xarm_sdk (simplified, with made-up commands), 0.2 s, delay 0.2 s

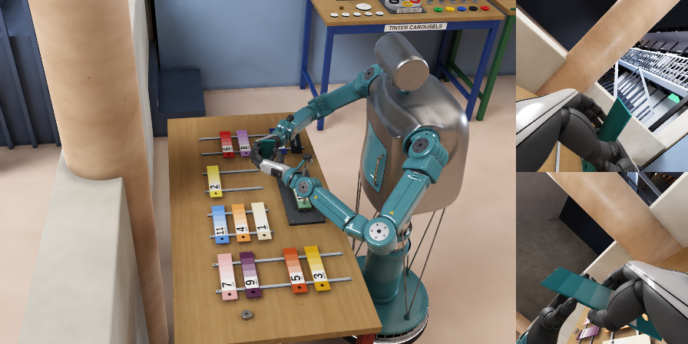R 530 -7 189, 4 100 0, 100 -4 0, 25, tips 15 28 123, 21 67 125, 4 68 125. L 530 3 227, 0 -100 0, -100 0 0, 39, tips 15 -20 124, 21 -75 125, 4 -72 125. Base. Camera 822 1532 1333, -13 -78 -61, -99 15 2
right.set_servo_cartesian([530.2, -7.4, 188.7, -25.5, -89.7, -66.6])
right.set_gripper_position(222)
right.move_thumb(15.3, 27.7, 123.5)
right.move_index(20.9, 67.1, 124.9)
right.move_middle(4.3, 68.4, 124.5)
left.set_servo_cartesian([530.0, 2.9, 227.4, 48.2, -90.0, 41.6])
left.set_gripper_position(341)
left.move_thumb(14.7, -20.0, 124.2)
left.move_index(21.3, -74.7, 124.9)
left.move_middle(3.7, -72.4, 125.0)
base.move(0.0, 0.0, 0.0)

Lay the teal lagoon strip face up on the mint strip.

right.set_servo_cartesian([530.1, -7.5, 188.7, -25.3, -89.7, -66.8])
right.set_gripper_position(77)
right.move_thumb(15.8, 31.5, 122.8)
right.move_index(20.9, 63.6, 124.3)
right.move_middle(4.3, 66.8, 124.5)
left.set_servo_cartesian([530.0, 3.3, 227.3, 107.4, -89.9, -17.5])
left.set_gripper_position(373)
left.move_thumb(14.9, -17.8, 124.4)
left.move_index(21.2, -76.9, 125.2)
left.move_middle(3.6, -75.0, 124.9)
